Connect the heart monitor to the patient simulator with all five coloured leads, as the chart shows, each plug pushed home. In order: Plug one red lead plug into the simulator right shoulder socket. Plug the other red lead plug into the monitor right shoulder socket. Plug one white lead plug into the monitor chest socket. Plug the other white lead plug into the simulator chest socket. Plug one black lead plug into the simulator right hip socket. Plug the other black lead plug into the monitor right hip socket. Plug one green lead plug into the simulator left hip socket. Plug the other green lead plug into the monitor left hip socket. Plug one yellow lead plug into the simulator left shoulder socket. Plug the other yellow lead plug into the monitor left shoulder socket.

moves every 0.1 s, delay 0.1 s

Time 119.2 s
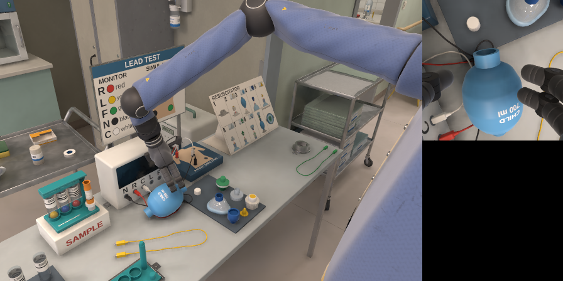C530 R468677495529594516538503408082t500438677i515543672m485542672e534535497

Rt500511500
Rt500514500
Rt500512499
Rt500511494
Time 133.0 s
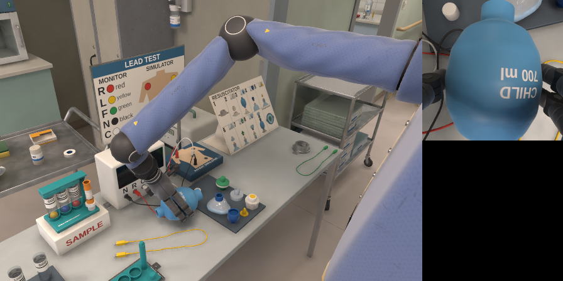C530 R473692480536588532554508416100t500438676i515562678m485559678e521547482

R496487495500502506500
R497491497500501504500e504492505
hold
hold
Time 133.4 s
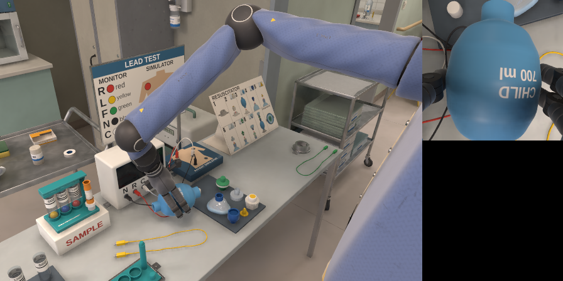C530 R471687479529591531551512415098t500439677i515561678m485558678e524541486

hold
R498497497500502507500
R496494496500504514500
R497492496499504517500t500505500i500497500m500494500
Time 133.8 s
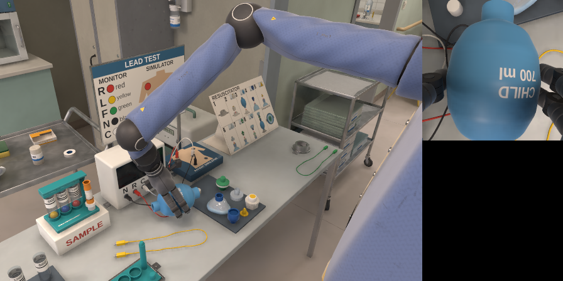C530 R470687479526592530550514414097t500439677i515560678m485558678e526540488

R496492495499504518500
R496493495499505519500
R495494495498505519500
R495494495497505519500
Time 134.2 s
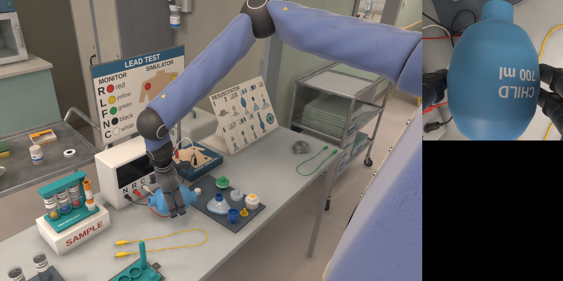C530 R468685477503596529539526411096t500440677i515560678m485557678e536536500

R495494495497505519500e526501526
R496494495497505518500e525503524
R496494495496505518500t500505500i500496500m500494500e528507526
R495495494496504519500e527511525
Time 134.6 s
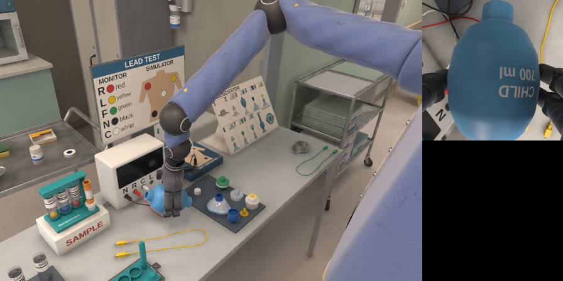C530 R465683476479594527524531408096t500440677i515560678m485557678e547536511

R496497495496504519500
R495498495495504519500
R495499495494504519500
R495501495494504518500e529526523
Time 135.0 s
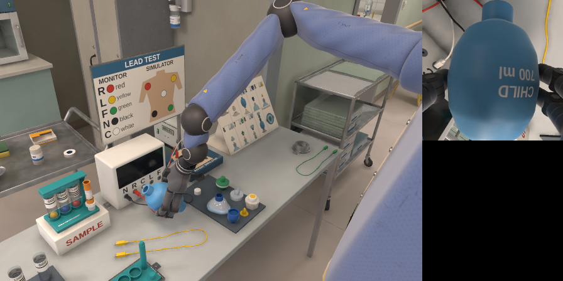C530 R462682474456587524509530405095t500440677i515559678m485556678e558541520

R495501495495503518500e531528521
R495502494494503519500e536536523
R495502494493503519500e544548525
R495503495493502519500e545553521
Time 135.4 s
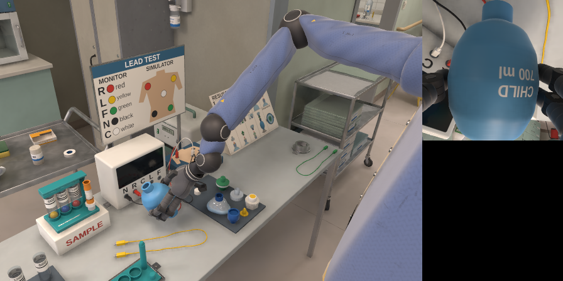C530 R459682472436574521495523403094t500440677i515558678m485556678e570553529

R495502496493502519500e545558516
R494502495493502520500e544565510
R495504495493501520500e540569503
R497510497494501518500e533565497
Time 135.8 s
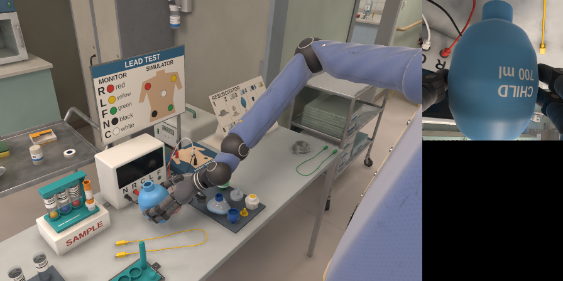C530 R455683470418555517486509401094t500441677i515558678m485556678e592584535

R499515499495501515500e522553493
R499511500497500510500e510530494
R500504499
Rt500505500i500497500m500495500
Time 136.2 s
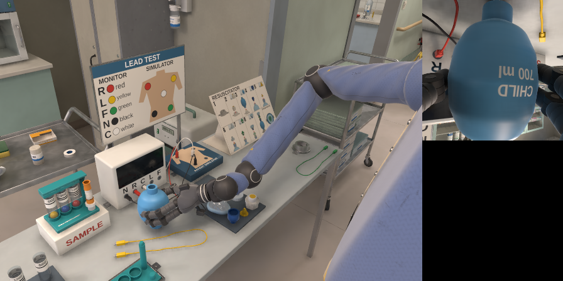C530 R455688470411543515484500401093t500441677i515558678m485555678e597596533

hold
R500499498501500501500
hold
R501494500t500505500i500496500m500495500
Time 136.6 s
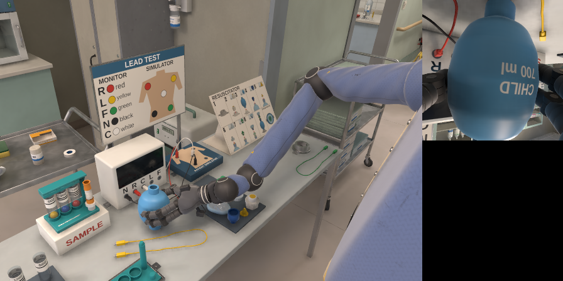C530 R455688470410541515484501401092t500442677i515558678m485554678e597598533

R502485502
R505475506500499499500
R507467510501498499500e515470514
R512463518501498499500e523464517
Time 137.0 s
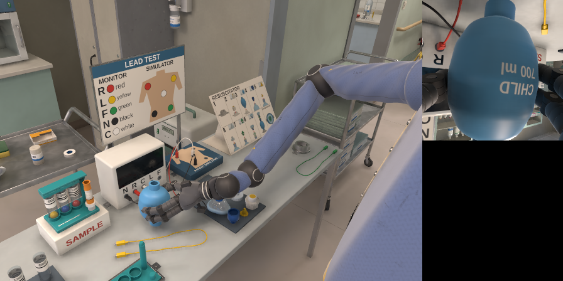C530 R456681472410541514485501401091t500442677i515557678m485554678e601590536

R519464527501498498500e534463518
R526472537e545466518
R530483544501499499500e549473515
R532493546500498499500e551478512
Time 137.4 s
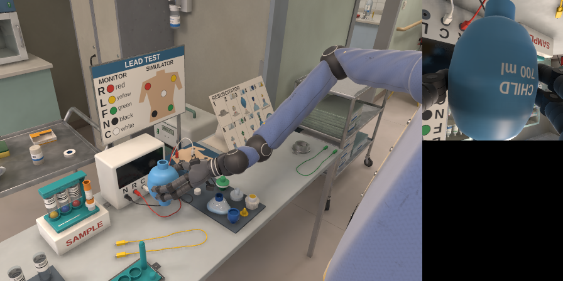C530 R464669483410542513487503401091t500442677i515557678m485554678e613579542

R532496547e551481509
R533498547501499499500e550484506
R533498547e548484504
R533498546e550492501
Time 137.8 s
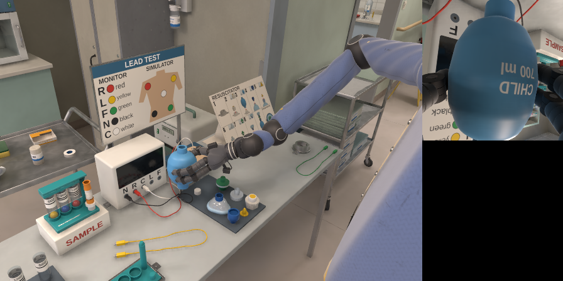C530 R478667503411543512489503401090t500442677i515557678m485553678e635571545

R534498545500499500500e558500498
R536498545500499499500e555501495
R536499544501499499500e548494495
R536499543t500506500i500496500e540489495
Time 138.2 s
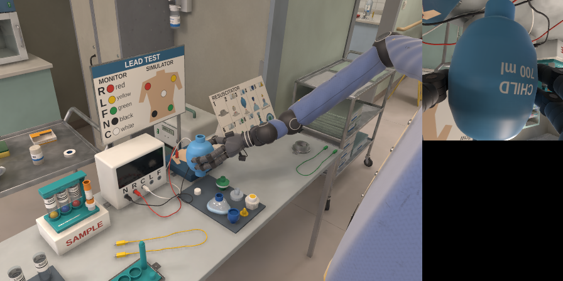C530 R494667523411544511490503401090t500442677i515557678m485553678e658569544

R537500542e543497492
R537498543500499500500e546503489
R540501542500499499500
R540500542
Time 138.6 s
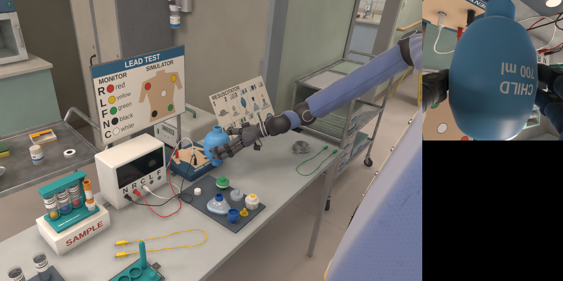C530 R510668542411544510491504400090t500443677i515557678m485553678e677567540

R540501540
R540501540e529495490
R540501540501500500500e525493491
R539501541
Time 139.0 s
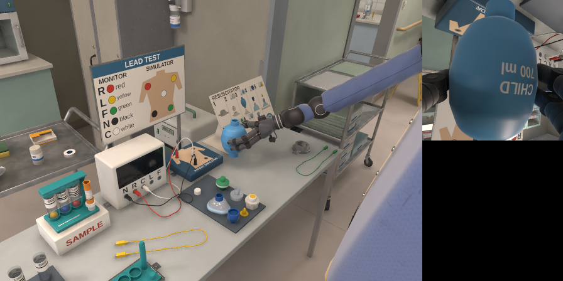C530 R528669560411545509491504400089t500443677i515557678m485553678e692565535

R539500541
R540501540500499499500
R541500540e515497493
R540500540e511496495
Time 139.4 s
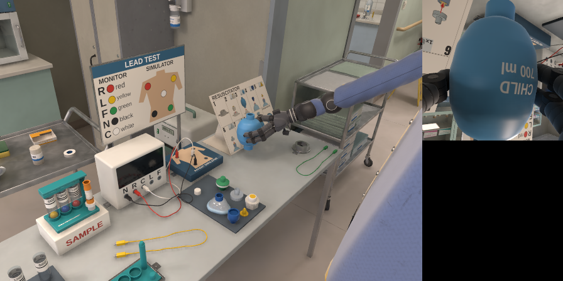C530 R546670578411545509492505400089t500444677i515557678m485553678e702563531

R540500541
R539502540501500499500
R539501541
R538505540
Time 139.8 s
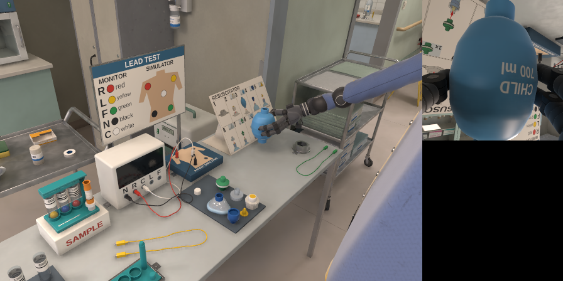C530 R564671595411546509493505400089t500444677i515557678m485553678e707563528

R536512538e491508504
R530517534e483510508
R523520528
R515519521i500495501m500494500
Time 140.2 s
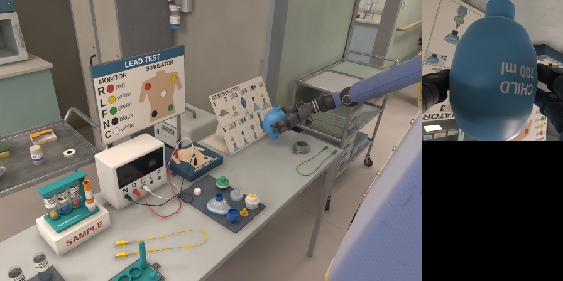C530 R579677612411546508493505400089t500444677i515556678m485553678e705565529

R510516514
R506510507
R503503502
hold
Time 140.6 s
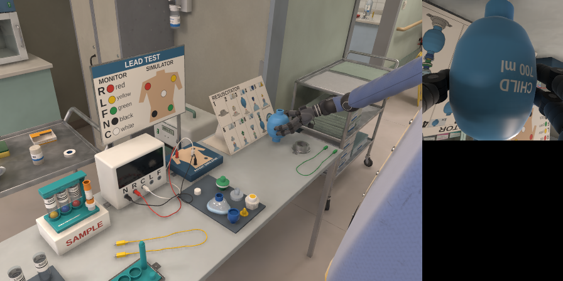C530 R585684619412546508493505400088t500444677i515556679m485552678e700570531

hold
hold
hold
hold
R499497498
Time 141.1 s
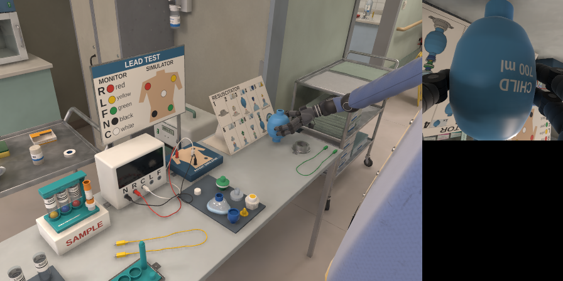C530 R585685620412546509493505400088t500444677i515555679m485552678e700570531

hold
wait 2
R500498499
R500500499
R500502499
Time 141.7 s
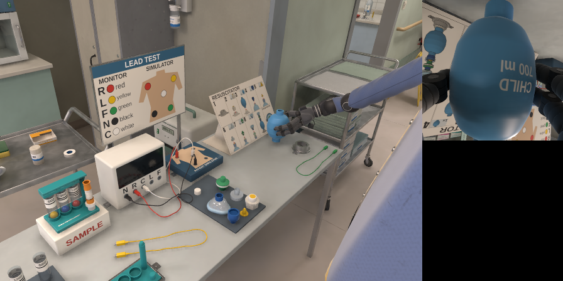C530 R584685620412546509493505400087t500444677i515555679m485552678e700570531

R500502498
R500502498
R500502499
R500502499
